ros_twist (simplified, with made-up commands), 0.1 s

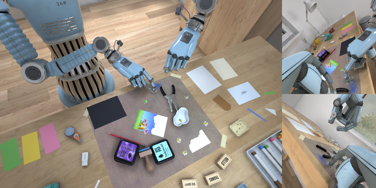R 499 247 -1, 21 12 -97, 84 49 24, 73, tips 16 23 126, 16 155 127, 7 69 81, -9 63 72, -21 61 63. L 542 352 119, -2 3 -100, -50 87 4, 0, tips 16 -72 126, 17 -106 127, 7 -69 81, -9 -63 72, -21 -61 62. Camera 880 26 641, -44 26 -86, 44 90 4

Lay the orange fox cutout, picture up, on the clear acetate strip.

right_twist: {linear: {x: -0.008, y: -0.006, z: -0.005}, angular: {x: 0.00, y: 0.00, z: 0.00}}
right_gripper: {position: 0.073}
right_thumb: {thumb_x: 0.000, thumb_y: 0.000, thumb_z: 0.000}
right_index: {index_x: 0.000, index_y: 0.000, index_z: 0.000}
right_middle: {middle_x: 0.000, middle_y: 0.000, middle_z: 0.000}
right_ring: {ring_x: 0.000, ring_y: 0.000, ring_z: 0.000}
right_little: {little_x: 0.000, little_y: 0.000, little_z: 0.000}
left_twist: {linear: {x: 0.000, y: 0.000, z: 0.000}, angular: {x: 0.00, y: 0.00, z: 0.00}}
left_gripper: {position: 0.000}
left_thumb: {thumb_x: 0.000, thumb_y: 0.000, thumb_z: 0.000}
left_index: {index_x: 0.000, index_y: 0.000, index_z: 0.000}
left_middle: {middle_x: 0.000, middle_y: 0.000, middle_z: 0.000}
left_ring: {ring_x: 0.000, ring_y: 0.000, ring_z: 0.000}
left_little: {little_x: 0.000, little_y: 0.000, little_z: 0.000}
